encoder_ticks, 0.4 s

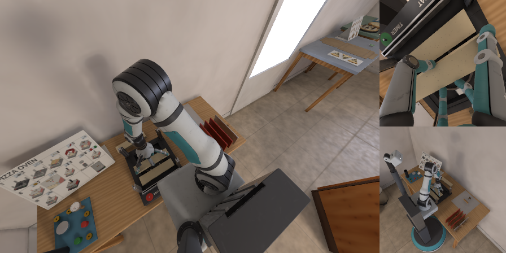R joints -31 32 124 9 35 21, 370 211 115, -21 -2 -98, 98 3 -21, 56, tips 0 -37 145, 103 -34 138, 20 29 146, -20 29 146, -101 -33 139. Torso joints 772. Base. Camera 2 152 906, 47 -30 -83, -53 -85 0
1699,2414,3461,2151,2444,2285,56,0,-37,145,103,-34,138,20,29,146,-20,29,146,-101,-33,139,772,0,0,2048

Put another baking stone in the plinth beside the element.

1698,2439,3453,2170,2425,2269,42,0,-3,127,100,-33,140,8,1,132,-8,0,131,-95,-31,142,772,0,0,2048
